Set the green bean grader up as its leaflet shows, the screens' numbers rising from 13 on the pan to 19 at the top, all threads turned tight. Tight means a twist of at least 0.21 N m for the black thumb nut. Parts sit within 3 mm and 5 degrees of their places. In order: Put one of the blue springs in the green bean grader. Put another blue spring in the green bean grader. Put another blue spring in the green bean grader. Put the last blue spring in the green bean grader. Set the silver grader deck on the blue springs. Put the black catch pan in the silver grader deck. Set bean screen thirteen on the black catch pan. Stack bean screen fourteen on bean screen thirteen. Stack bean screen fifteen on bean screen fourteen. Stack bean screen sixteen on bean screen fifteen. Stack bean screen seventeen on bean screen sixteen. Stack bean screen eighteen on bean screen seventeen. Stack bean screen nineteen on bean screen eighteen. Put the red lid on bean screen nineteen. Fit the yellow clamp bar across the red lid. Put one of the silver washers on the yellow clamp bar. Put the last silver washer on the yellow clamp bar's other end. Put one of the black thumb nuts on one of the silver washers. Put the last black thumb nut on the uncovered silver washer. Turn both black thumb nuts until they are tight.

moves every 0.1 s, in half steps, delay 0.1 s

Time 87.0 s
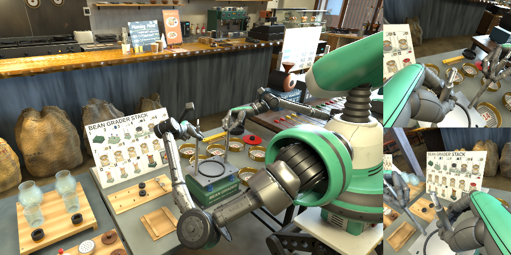C528 R539627490451563440422498562000t516540623i526551625m509558625r490543556l478542551e664622501 L508627469573565521527501404000t516457623i524451625m507451625r490457556l478458551e502636365

hold
R506498508 L489498497i493514494
R506486508 L489486497
R501478507 L486478495
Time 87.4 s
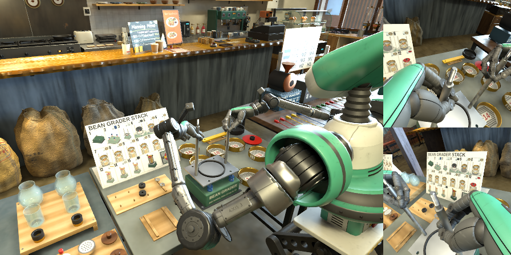C528 R538627490451563440422498562000t516540623i525550624m503559625r490543556l478542551e664622501 L508627469573565521527501404000t516456622i526452625m507451625r490457556l478458551e502636365

R497472503500502500500e494482506 L482472490i492516493
R486480495 L470478482501500499500
R474488486499502499500 L456486474
R460498481 L443492467500498500500
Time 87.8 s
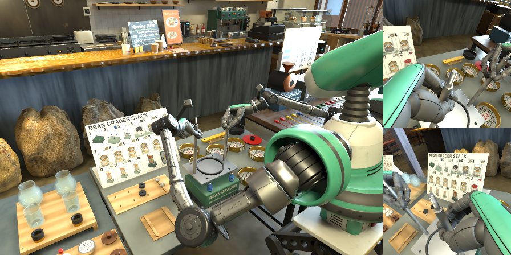C528 R536624489451563440422499562000t515540623i525549624m503559625r490543556l478542551e661620502 L506624468573565520527500404000t515457622i524451625m507451625r490457556l478458551e501634365

R452498478499502499500 L435494464499498499500
R449496475499502499500 L433492460
R453494476499502499500 L437492461
R466496483 L449492469500498500500
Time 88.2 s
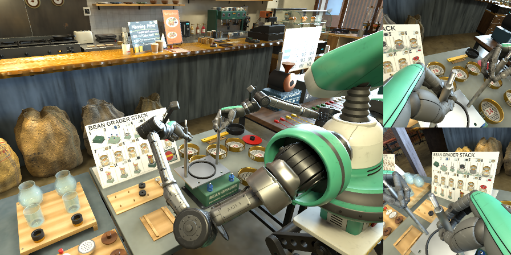C528 R526624482452563439422501562000t515540623i525549624m503559625r490543556l478542551e650621502 L496624462574564519527498404000t515457622i523451625m507451625r490457556l478458551e500632363

R480494492 L463492478
R492494500499504499500 L476492485
R500496506t500523489i495489495m502483490 L484492490i495517492
L489494494
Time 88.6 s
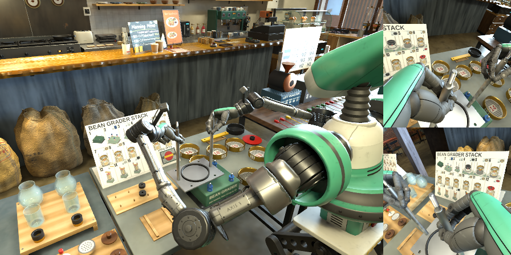C528 R519624478452562438422502562000t515540623i525549624m503559625r490543556l478542551e643621501 L489624458574564519527498404000t515457622i523451625m506451625r490457556l478458551e500631362

L489492494500500500500
Rm505481490
R509496511501502499500
hold
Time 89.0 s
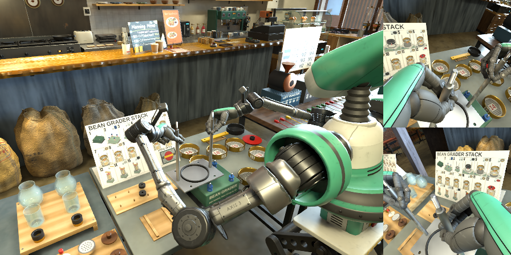C528 R519624478452562438422502562000t513539623i521550624m501559625r490543556l478542551e642621501 L489624458575564518526497404000t516456622i525451625m507451625r490457556l478458551e500631362

Ri498487494m501483490
L491492494
R520496517 L501492501
R534496522t507526488m505487494 L513490507
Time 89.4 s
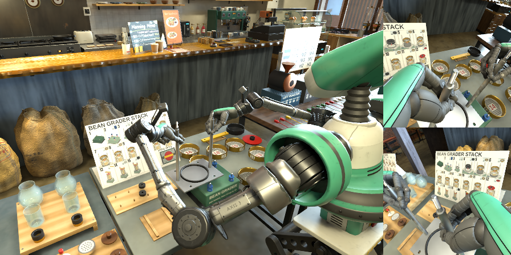C528 R519624478452563438422502562000t512539623i518550624m500558625r490543556l478542551e642621501 L489624458575564518526497404000t516456622i525451625m507451625r490457556l478458551e500631362

R550494532500502500500 L528490514500498503500
R560494536e561492509 L538488521
R565494539e568490508 L544490524
R567494537500502500500e569492503 L544490524
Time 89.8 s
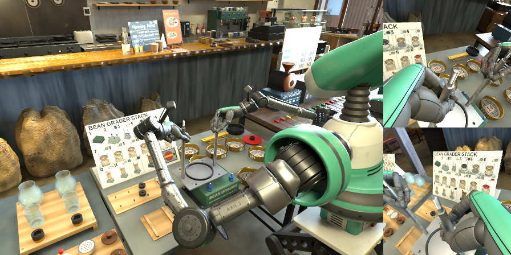C528 R526624482452562438422502562000t513540623i518551624m505559625r490543556l478542551e650621502 L496624461574565518526496404000t516456622i525451625m507451625r490457556l478458551e500632363

R564494537m500486493e565492499 L543488522
R558494535500502500500 L538490521
R546500528 L526494514501500501500
R530504521 L509500506
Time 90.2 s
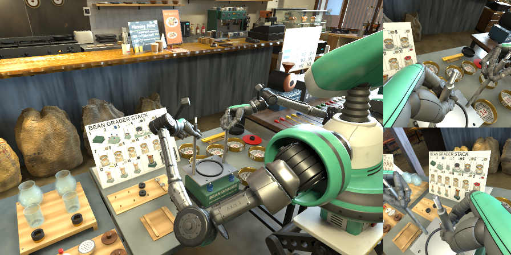C528 R537623487451562438422501563000t513540623i518551624m504558625r490543556l478542551e661620502 L507623467574565518526496404000t516456622i525451625m507451625r490457556l478458551e501634365

R519506515 L497500500501498501500
R513502513500502500500 L491498497
hold
hold
